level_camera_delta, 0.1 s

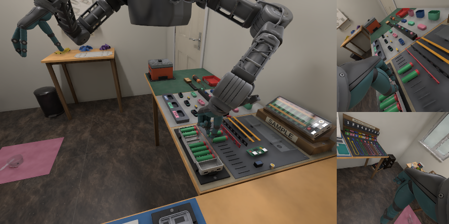R -456 118 610, 0 100 0, -69 0 -73, 96, tips 15 -12 123, 21 106 124, 4 106 125, -13 107 122. L 151 377 453, 2 99 -13, 27 -13 -95, 5, tips 15 -32 124, 15 -61 125, 6 -44 72, -10 -40 65. Base. Camera 431, 0 53 85, 100 0 0

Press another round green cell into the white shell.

R500501500500500500500 L535505512511500503506t500503500i499496500m500500502r500500500 B500500500
